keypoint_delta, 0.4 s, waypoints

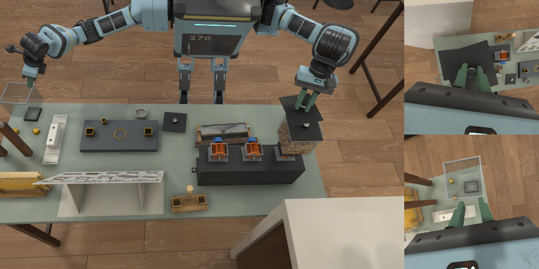R -634 990 805, -41 91 -8, -7 5 100, 31. L 382 723 545, -10 94 -32, -96 0 28, 21. Base. Camera 1210, 7 86 51, 100 -8 0

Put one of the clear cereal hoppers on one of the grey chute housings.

R412507519519514521531508521 L500500500520499495480499506
